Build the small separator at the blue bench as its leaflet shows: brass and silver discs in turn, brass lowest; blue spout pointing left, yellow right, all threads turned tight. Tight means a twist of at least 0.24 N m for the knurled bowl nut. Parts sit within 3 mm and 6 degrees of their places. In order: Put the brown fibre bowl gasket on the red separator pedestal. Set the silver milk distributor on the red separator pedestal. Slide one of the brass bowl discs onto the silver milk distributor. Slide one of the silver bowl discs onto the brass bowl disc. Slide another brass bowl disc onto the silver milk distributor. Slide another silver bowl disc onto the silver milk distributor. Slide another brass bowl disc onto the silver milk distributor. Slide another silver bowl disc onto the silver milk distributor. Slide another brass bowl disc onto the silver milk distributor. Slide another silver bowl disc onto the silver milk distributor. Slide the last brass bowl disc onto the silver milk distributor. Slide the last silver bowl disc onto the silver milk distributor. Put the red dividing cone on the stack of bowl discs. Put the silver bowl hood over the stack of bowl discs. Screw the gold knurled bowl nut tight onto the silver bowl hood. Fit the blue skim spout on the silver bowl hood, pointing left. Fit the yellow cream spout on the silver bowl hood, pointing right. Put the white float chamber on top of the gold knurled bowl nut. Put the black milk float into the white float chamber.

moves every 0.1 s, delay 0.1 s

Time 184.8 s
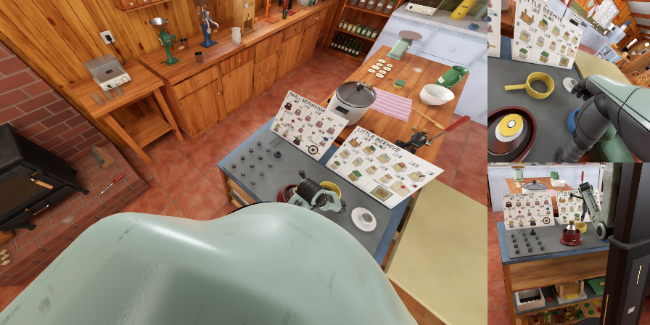C557 R588683309499600501600501500115t520471638i527635643m505636644r484638639e507664246

R516503480499518499500t500516506i500492503m500495501
R515503480500518500500t500500501i500501500m500501500
R516504480500519500500t500496499
R516505481499519500500
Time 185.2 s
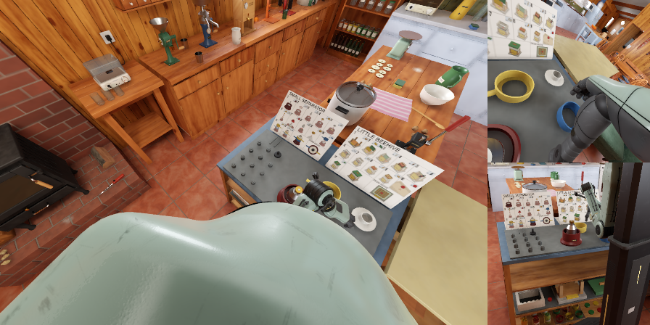C557 R596684299500600501595501469115t520481643i527633644m505635644r484638639e511664250

R515505481499518500500i500502499
R515506481499518500500
R515507481499518500500
R514508482499518499500
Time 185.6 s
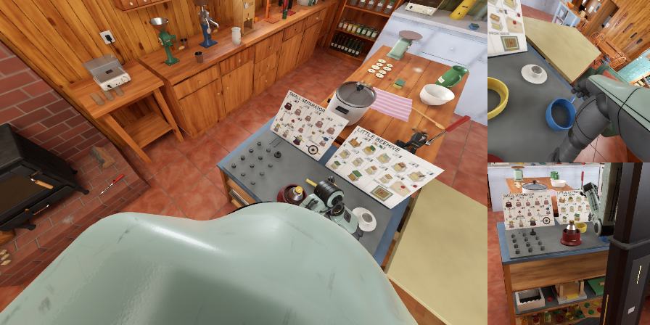C557 R602686291499600501584501446115t520477641i527636643m505637644r484638639e515663252

R514510483499518499500
R514512483500518500500
R513513483500518500500
R512515484499518500500
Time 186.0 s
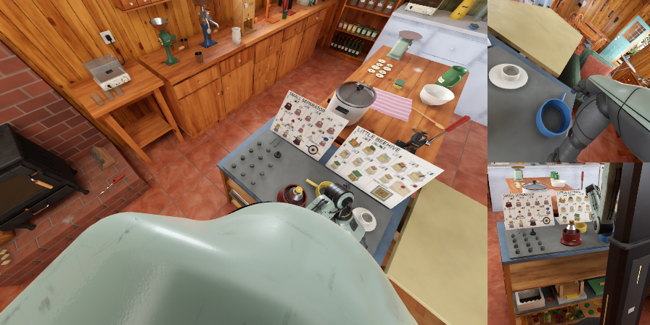C557 R609692282500600501563501423115t520476641i527637643m505637644r484638639e521663256

R512518486499518500500
R510523487499518500500
R509527489500518500500
R506527492500515499500
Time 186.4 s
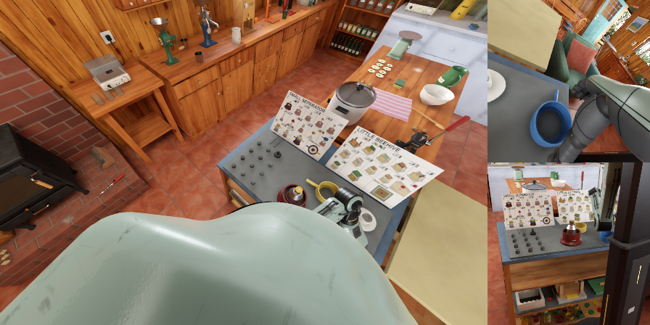C557 R614701276499600500539500408115t520476641i527637643m505637644r484638639e528661259

R503526496500512499500
R501519498500507500500
hold
hold
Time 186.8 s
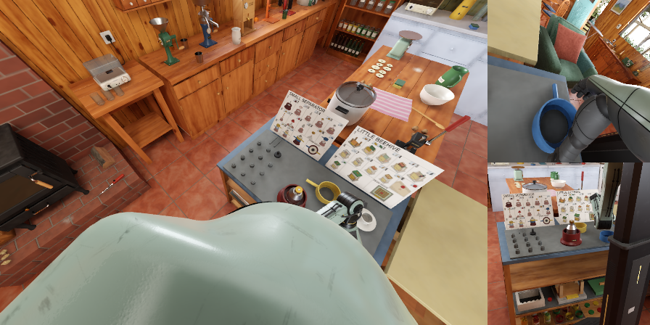C557 R616711274500600501525501403115t520476641i527637643m505637644r484638639e530661260

R499500500500500500500
hold
R500500500
R501504501
R502511503
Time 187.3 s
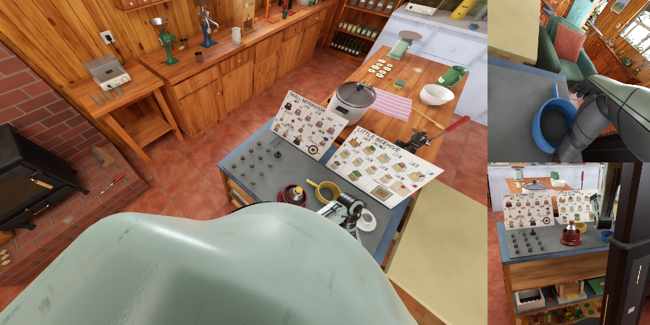C557 R616711274500600501524501403115t520476641i527637643m505637644r484638639e530661260

R502518503
R501523501
R500522500
R500518500
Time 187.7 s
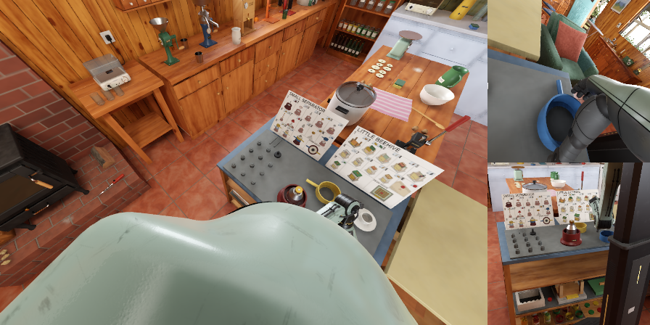C557 R616720275500600500524500403115t520476641i527637643m505637644r484638639e531660260

R500511500
hold
hold
Ri500498501m500499500r500499501
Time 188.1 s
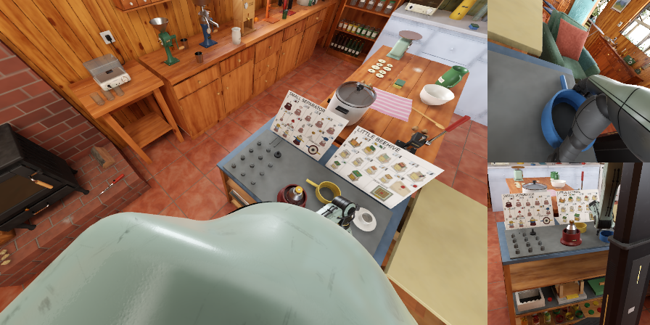C557 R617723275500600501524501403115t520476641i527637643m505637644r484638639e531660260

Rt500504502i500494503m500495502r500495503
Rt500505503i500493504m500494503r500494504
Rm500495503r500493504
Ri500500499m500496503r500494503
Rt500503502i500501499m500496503r500493503
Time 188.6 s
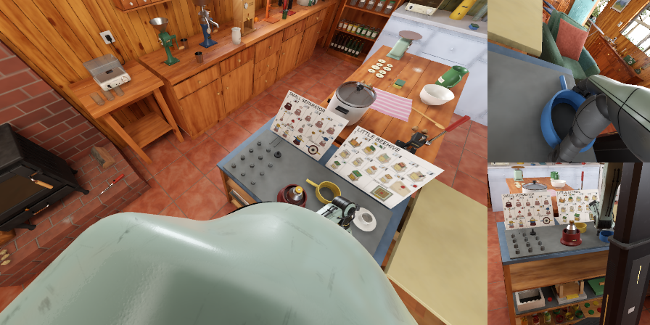C557 R617723275500600501524501403115t520480644i527632645m505631646r484632643e531660260

Rt500503502m500495503r500494502
Rt500499500m500495502r500495501
Rt500502500m500499500r500499500
Rt500509502i500496502m500497500
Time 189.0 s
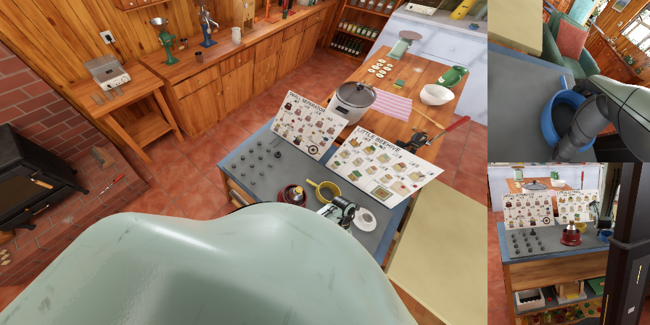C557 R616723275500600501524501403115t519481645i527634644m505628649r484624646e531660260

Rt500516504i500492503m500496500
Rt500518504i500490503m500494501
Rm500493501
R500493499m500492501
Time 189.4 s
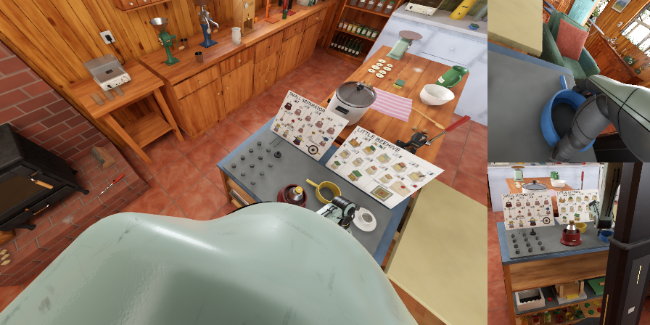C557 R616723275500600501524501403115t520487646i527631645m505628649r484625645e531660260

R500480499i499491503m500491501
R499465501500498500500
R497454503499495500500
R495451506499490500500
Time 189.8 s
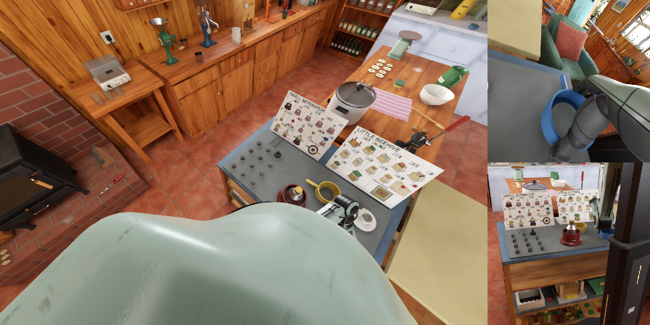C557 R616715275500600501526501403115t520488646i527631645m505628649r484625645e530661260

R493454510500485500500
R491461511500482500500t498512502
R490470511500482500500
R491477512500481500500
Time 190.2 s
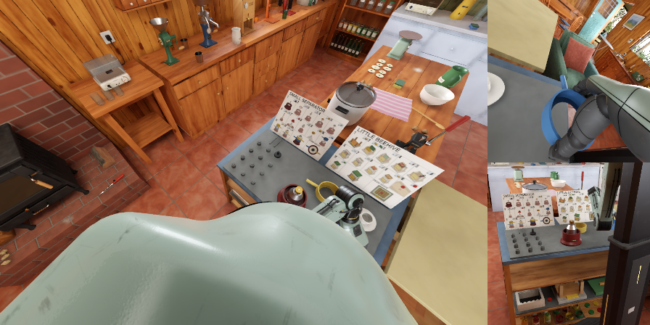C557 R612693279500600500548500412115t520489647i527632645m505629649r484625645e525662258

R491481512500481500500i500489504m501489502
R490485511500481500500t498510502r500497501
R490487511500481500500
R490489511500482501500
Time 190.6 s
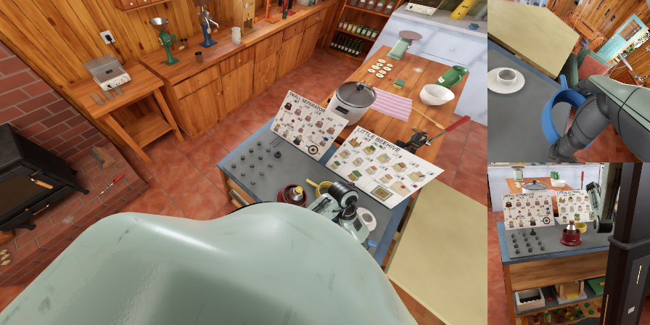C557 R608686285500600500572500430115t520489647i528633644m505630649r484625645e519663255

R490491511500482500500
R490493511500481500500
R491493511500481500500
R491494512501482500500
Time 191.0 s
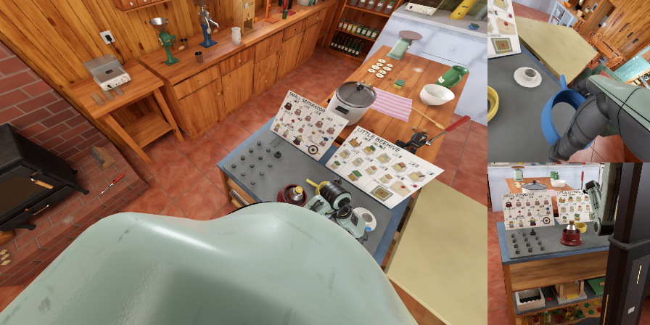C557 R604682290500600500589500454115t520488647i528632645m505629649r484624646e514663252

R490495512501482500500t497512502r500499500
R490496511500481500500
R490496511500481500500
R490497511501482500500
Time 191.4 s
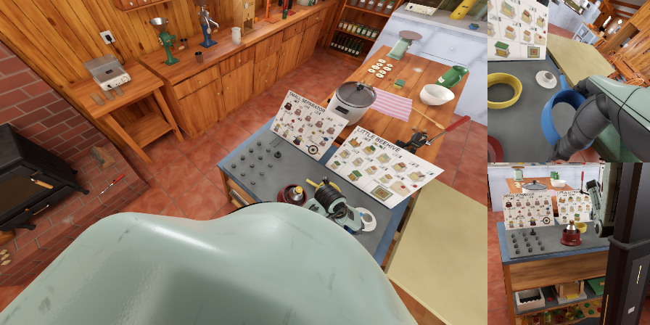C557 R600680294500600500597500478115t519488647i528632645m505629649r484624646e511664249

R491497511501482500500
R490498511500481500500
R490499511500481500500
R490499511501482500500
